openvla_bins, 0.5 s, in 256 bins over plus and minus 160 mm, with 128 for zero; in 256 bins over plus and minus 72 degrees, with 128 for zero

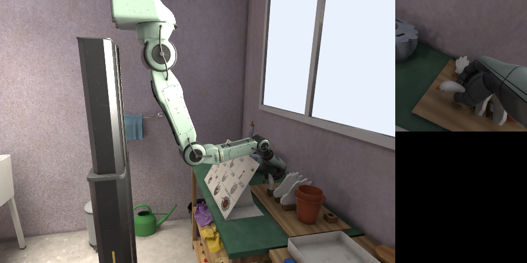R 399 246 1206, -7 88 47, 98 -2 18, 21, tips 19 34 148, 30 75 150, 7 74 150, -13 48 74. Base. Camera 637, 0 -97 -24

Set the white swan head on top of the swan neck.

127 63 134 130 134 130 13 128 128 128 128 128 128 128 128 128 128 129 125 128 128 128
